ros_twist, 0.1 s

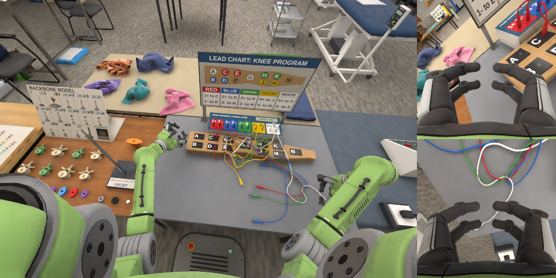R 350 -439 854, 0 -1 -100, 96 -28 0, 19, tips 18 -17 130, 18 18 130, -18 18 130, -18 -18 130. L 596 209 882, 87 -27 -42, -47 -74 -48, 19, tips 18 17 130, 18 -18 131, -18 -18 131, -18 17 131. Base. Camera 103 8 1541, 57 6 -82, 11 -99 0

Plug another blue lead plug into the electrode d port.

right_twist: {linear: {x: 0.078, y: 0.142, z: 0.007}, angular: {x: 0.00, y: 0.01, z: 1.31}}
right_gripper: {position: 0.019}
right_thumb: {thumb_x: 0.000, thumb_y: 0.000, thumb_z: 0.000}
right_index: {index_x: 0.000, index_y: 0.000, index_z: 0.000}
right_middle: {middle_x: 0.000, middle_y: 0.000, middle_z: 0.000}
right_ring: {ring_x: 0.000, ring_y: 0.000, ring_z: 0.000}
left_twist: {linear: {x: -0.041, y: 0.094, z: -0.031}, angular: {x: 0.64, y: 0.92, z: -0.60}}
left_gripper: {position: 0.019}
left_thumb: {thumb_x: 0.000, thumb_y: 0.000, thumb_z: 0.000}
left_index: {index_x: 0.000, index_y: 0.000, index_z: 0.000}
left_middle: {middle_x: 0.000, middle_y: 0.000, middle_z: 0.000}
left_ring: {ring_x: 0.000, ring_y: 0.000, ring_z: 0.000}
cmd_vel: {linear: {x: 0.000, y: 0.000}, angular: {z: 0.00}}
